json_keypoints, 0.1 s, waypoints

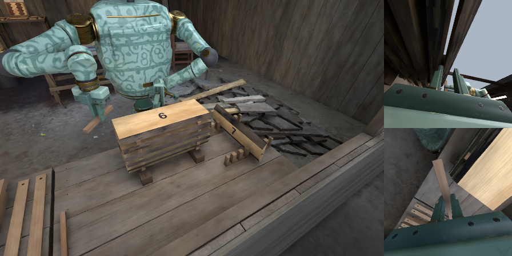R 414 -295 264, 1 0 -100, 68 74 0, 15. L 389 -57 228, 85 -53 0, 1 1 100, 25. Base. Camera 1082 -316 671, -66 44 -61, 53 85 3
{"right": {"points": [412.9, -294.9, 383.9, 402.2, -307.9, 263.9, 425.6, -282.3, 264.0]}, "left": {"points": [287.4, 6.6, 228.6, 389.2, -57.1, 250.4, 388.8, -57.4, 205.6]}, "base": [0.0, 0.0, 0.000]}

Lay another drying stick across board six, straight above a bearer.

{"right": {"points": [445.0, -254.6, 393.5, 441.5, -263.4, 273.4, 450.6, -245.5, 273.5]}, "left": {"points": [286.1, 22.0, 248.3, 380.3, -53.6, 266.3, 379.3, -52.2, 221.5]}, "base": [0.1, 0.0, 0.000]}
